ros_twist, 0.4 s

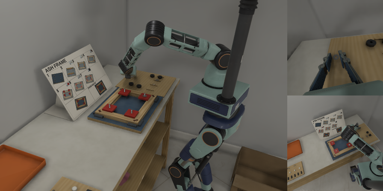R 628 -25 22, 42 -70 -57, -86 -51 0, 30. Base. Camera -371 1191 772, 51 -70 -50, -80 -61 4

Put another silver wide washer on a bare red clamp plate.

twist: {linear: {x: 0.000, y: -0.001, z: 0.000}, angular: {x: -0.01, y: 0.00, z: 0.02}}
gripper: {position: 0.018}
cmd_vel: {linear: {x: 0.000, y: 0.000}, angular: {z: 0.000}}
